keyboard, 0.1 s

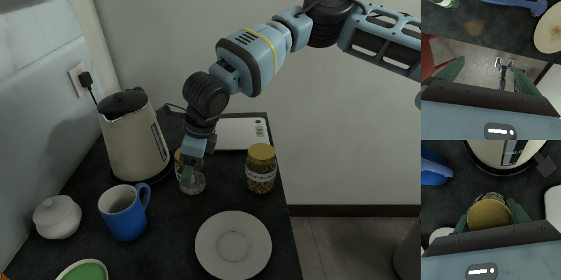R -86 419 455, -29 96 3, 11 0 99, 72. L 78 240 -189, 0 100 0, 6 0 100, 110. Camera 480, -5 59 80, 100 8 0

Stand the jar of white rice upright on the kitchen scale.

R> r12 x10
